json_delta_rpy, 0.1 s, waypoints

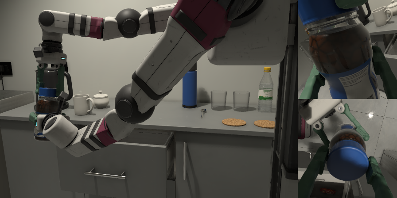R 615 -52 1005, 4 18 -98, 99 -10 3, 65. L 622 -39 919, 68 -72 -8, -73 -67 -17, 78. Camera 81 683 1157, 26 -94 -21, -96 -26 -2

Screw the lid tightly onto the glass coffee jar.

{"right": {"position": {"x": -1.3, "y": 0.2, "z": 1.1}, "rotation": {"roll": 0.5, "pitch": 1.7, "yaw": -7.8}, "grip": 0.55}, "left": {"position": {"x": -0.5, "y": 0.1, "z": 2.0}, "rotation": {"roll": 0.2, "pitch": -0.1, "yaw": 1.6}, "grip": 0.69}}
